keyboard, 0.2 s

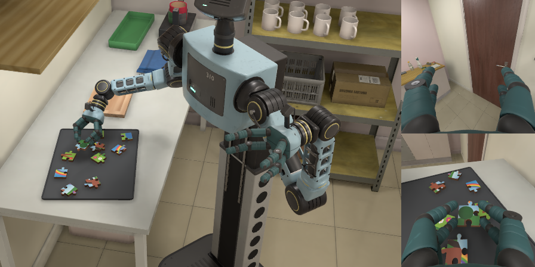R -405 1301 1653, -30 56 -77, -93 -1 36, 34, tips 19 -25 131, 19 25 131, -19 29 131, -19 -27 131. L 136 753 913, -84 7 -53, -52 12 84, 112, tips 19 66 131, 19 -66 131, -19 -66 131, -19 66 131. Base. Camera 1381, 3 60 80, 100 -4 0

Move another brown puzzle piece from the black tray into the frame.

R> d5 r1 w35 e8 middle 0 -1 0
